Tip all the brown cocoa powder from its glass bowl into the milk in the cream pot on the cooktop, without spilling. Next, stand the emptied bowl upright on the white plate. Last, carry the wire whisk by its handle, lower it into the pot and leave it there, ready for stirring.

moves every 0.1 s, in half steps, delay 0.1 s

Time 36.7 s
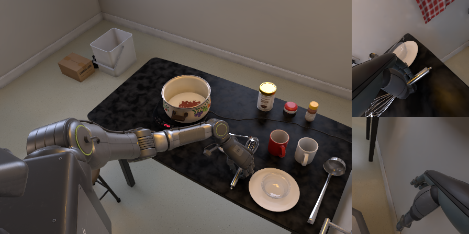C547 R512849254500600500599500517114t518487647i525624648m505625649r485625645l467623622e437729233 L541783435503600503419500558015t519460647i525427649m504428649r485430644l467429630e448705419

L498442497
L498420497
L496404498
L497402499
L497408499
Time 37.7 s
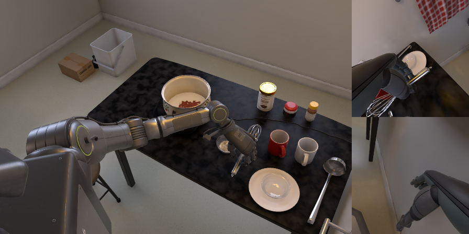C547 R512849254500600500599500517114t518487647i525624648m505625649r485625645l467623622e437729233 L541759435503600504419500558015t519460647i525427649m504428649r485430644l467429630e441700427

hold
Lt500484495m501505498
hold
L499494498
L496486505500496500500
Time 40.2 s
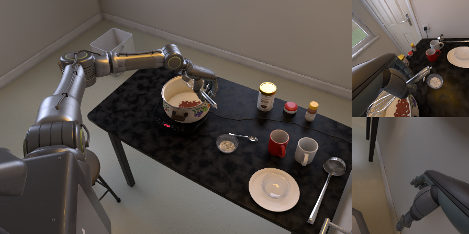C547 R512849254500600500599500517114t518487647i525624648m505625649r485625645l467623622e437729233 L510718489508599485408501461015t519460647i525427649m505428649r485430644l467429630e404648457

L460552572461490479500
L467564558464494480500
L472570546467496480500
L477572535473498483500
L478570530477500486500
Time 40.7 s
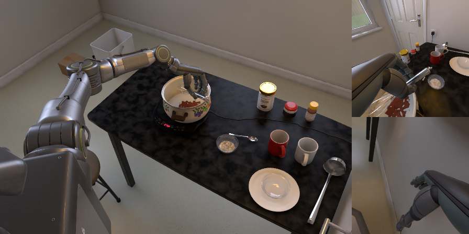C547 R512849254500600500599500517114t518487647i525624648m505625649r485625645l467623622e437729233 L503729501522590462410503455015t518460647i525427649m505428649r486429645l467429630e412662454

L482560525485500491500
L485548518489500493500
L489534513
L493524507m500506497r500502499
L495512503
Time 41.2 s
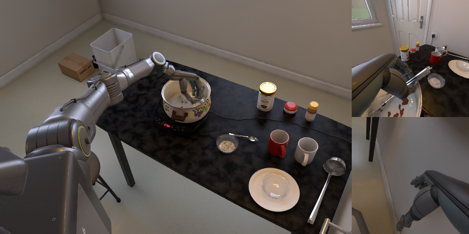C547 R512849254500600500599500517114t518487647i525624648m505625649r485625645l467623622e437729233 L501739506528584453411504455015t518460647i525427649m505428649r486429645l467429630e427669452

hold
hold
hold
hold
hold
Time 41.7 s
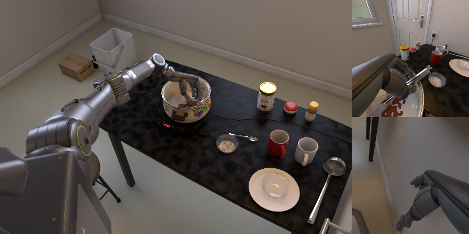C547 R512849254500600500599500517114t518487647i525624648m505625649r485625645l467623622e437729233 L501741507527584453411504455015t518461648i525427649m505428648r485430644l467429630e428669451

hold
L497494495
L494494494
hold
L497494495t501483494i499510497
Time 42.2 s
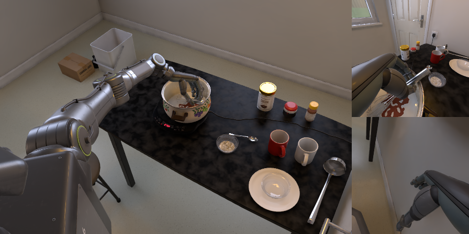C547 R512849254500600500599500517114t518487647i525624648m505625649r485625645l467623622e437729233 L500741506527584453411504455015t518461648i525427649m505428648r485430644l467429630e427669451

hold
hold
hold
hold
hold
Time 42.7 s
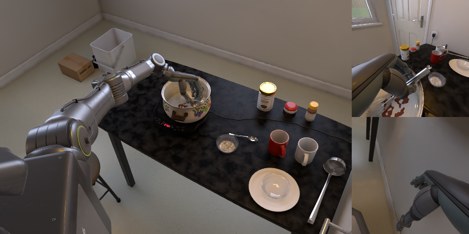C547 R512849254500600500599500517114t518487647i525624648m505625649r485625645l467623622e437729233 L500741506527584453411504455015t518460647i524427649m505428648r485430644l467429630e427669451

hold
hold
hold
hold
hold
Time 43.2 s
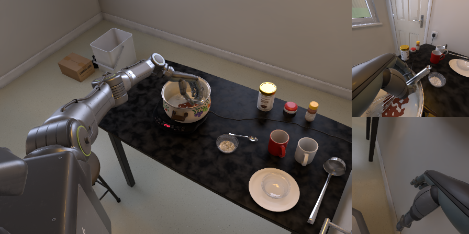C547 R512849254500600500599500517114t518487647i525624648m505625649r485625645l467623622e437729233 L500741506527584453411504455015t518460647i524427649m505428648r485430644l467429630e427669451

hold
hold
hold
hold
hold
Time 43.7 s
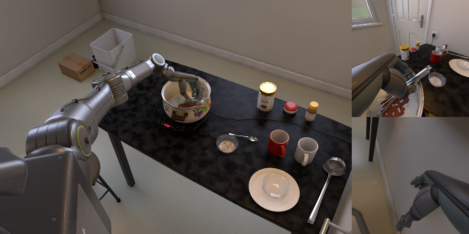C547 R512849254500600500599500517114t518487647i525624648m505625649r485625645l467623622e437729233 L500741506527584453411504455015t518460647i524427649m505428648r485430644l467429630e427669451

Lt501486496i500509498m500505498r500501500
Lt500494499i500504499m500502499
Lt500501500i500500499m500499500r500499500
Li500499500l500499500
Lm500499500l500498500
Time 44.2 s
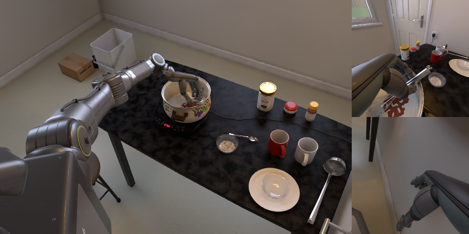C547 R512849254500600500599500517114t518487647i525624648m505625649r485625645l467623622e437729233 L500741506527584453411504455018t518462648i525427649m505427648r485429644l467429630e427669451

Lt500500499i500499500m500499500r500498500
Lt500502500i500498500m500498500r500497500l500497500
Lt500506500i500493500m500494500r500492500l500493500
Lt500507500m500493500r500491500l501490500
Li500496500l501491500
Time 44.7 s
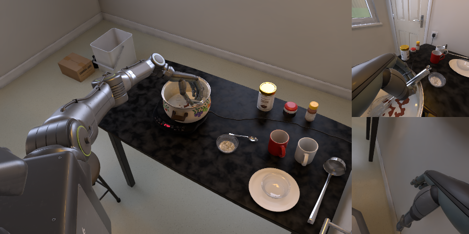C547 R512849254500600500599500517114t518487647i525624648m505625649r485625645l467623622e437729233 L500741506527584453411504455026t518466647i525421649m505423648r485423644l467423630e427669451

Lt500502501
Lm500499501
Lt500501501i500499500m500498501r500498500l500498500
L496490498t500502500i500498500l500498500
L496484500
